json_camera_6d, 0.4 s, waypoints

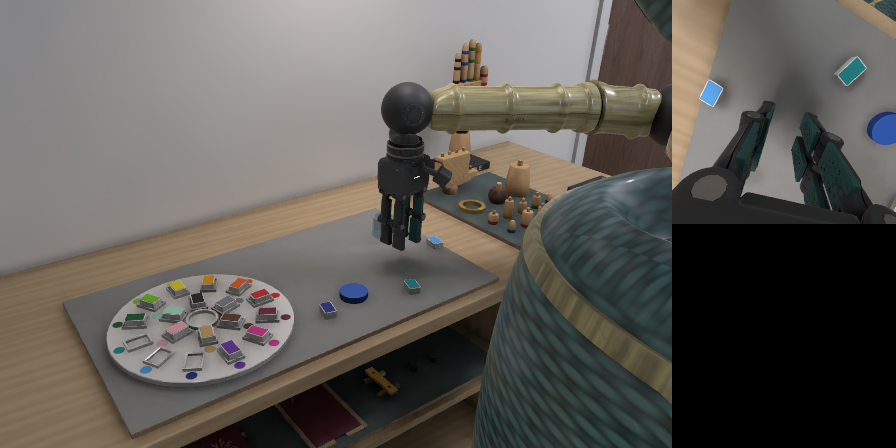R 118 17 1122, 0 90 44, -72 30 -62, 32. Camera 578, 0 -90 -44
{"arm": {"position": [0.118, 0.017, 1.122], "rotation": [0.691, 0.317, -0.650, -0.723, 0.302, -0.621], "gripper": 0.032}}

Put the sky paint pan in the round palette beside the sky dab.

{"arm": {"position": [0.192, 0.001, 1.185], "rotation": [0.427, 0.400, -0.811, -0.904, 0.188, -0.383], "gripper": 0.032}}
